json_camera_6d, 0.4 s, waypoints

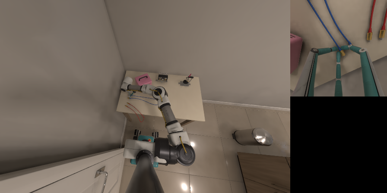R -175 -20 1187, -3 42 90, -94 31 -18, 12, tips 0 -8 199, 13 8 199, -12 6 200. Camera 1075, 0 -43 -90
{"arm": {"position": [-0.175, -0.020, 1.187], "rotation": [0.352, 0.852, -0.387, -0.935, 0.306, -0.178], "gripper": 0.012, "thumb": [0.000, -0.008, 0.199], "index": [0.013, 0.008, 0.199], "middle": [-0.012, 0.006, 0.200]}}

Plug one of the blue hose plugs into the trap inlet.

{"arm": {"position": [-0.175, -0.017, 1.190], "rotation": [0.353, 0.851, -0.388, -0.935, 0.306, -0.180], "gripper": 0.013, "thumb": [0.000, 0.013, 0.190], "index": [-0.016, -0.009, 0.185], "middle": [0.018, -0.010, 0.186]}}
